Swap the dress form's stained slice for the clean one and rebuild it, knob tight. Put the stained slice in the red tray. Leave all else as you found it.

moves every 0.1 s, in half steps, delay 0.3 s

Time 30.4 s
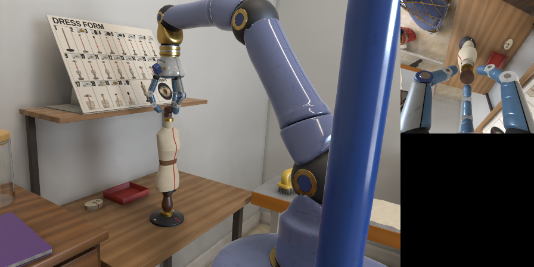C512 R477535489500600501439500579043t500471647i525514646m474515646e528480425

R500500500500612500500
R500500500500612500500
R500500498502610500500
R500500500502612500500
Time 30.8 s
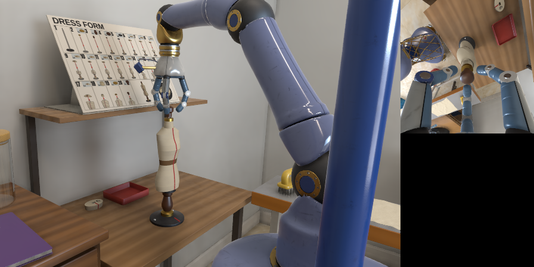C512 R477535489501600501520499598043t500471647i525514646m474515646e525480423

R500500500502610502500
R500500500500610502500
R500498500500602500500
R500500500500562500500
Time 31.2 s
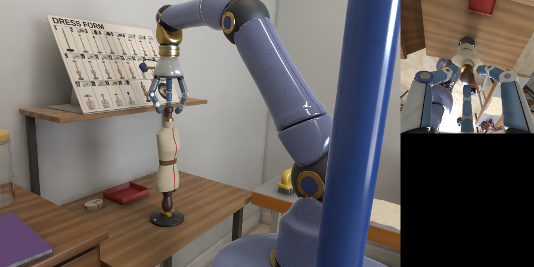C512 R477535489501600501582499557043t500471647i525514646m474515646e522480421

R500500500500522500500
hold
hold
R500500498500496500500t500503500i498500500m502499500
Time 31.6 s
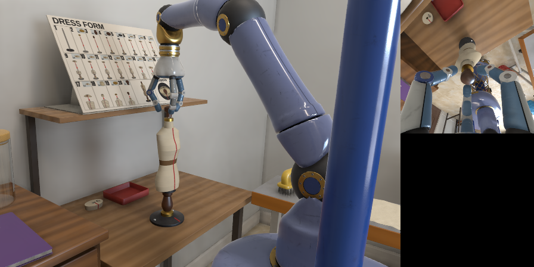C512 R477535489500600501598500481043t500471647i525514646m474515646e520480420

R500500498500492500500t500508500i494497500m507496500
R500500500500492500500t500511500i490495500m510495500
R500500502500494500500t500504498i495497498m505497498
R500500500500494500500t500515493i481489490m519489490
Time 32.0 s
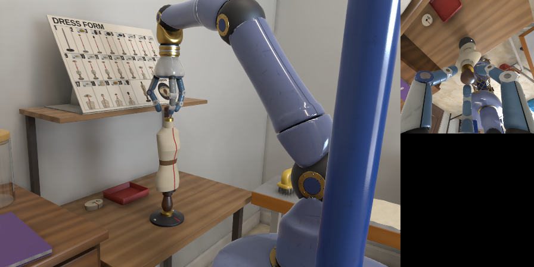C512 R477535489500600501598500480042t500471647i525514646m474515646e520480420

R500500500500492500500t500502500i498499500m499500500
R500498500500492500500t500509498i489494496m511494496
R500498500500492500500t500520490i475485484m526486484
R500500500500482500500t500531479i463478467m538478467
